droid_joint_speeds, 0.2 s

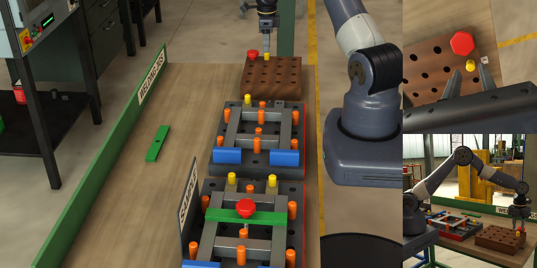R joints 58 55 58 0 67 -58, 364 -492 106, 0 1 -100, 0 -100 -1, 35. Torso joints 526. Base. Camera 263 1218 842, 18 -82 -54, -98 -17 -6

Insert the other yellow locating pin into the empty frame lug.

[-0.01, 0.12, 0.02, -0.05, -0.15, 0.03, 0.68, 0.000, 0.000, 0.000, 0.00]
